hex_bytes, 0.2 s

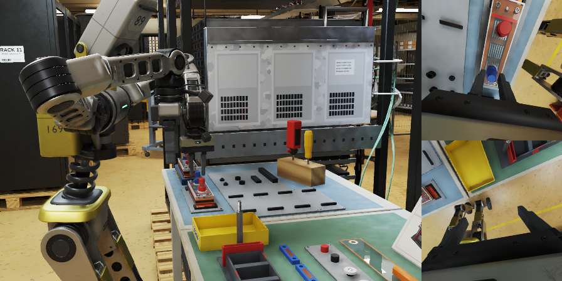R -94 194 944, 0 100 0, 3 0 -100, 110. L -52 348 1363, 0 100 0, -98 0 -19, 29. Base. Camera 424, 0 17 98, 100 2 0

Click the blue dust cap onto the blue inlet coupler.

8008008008008008000007CB7DD6DC800800800BDA800800800
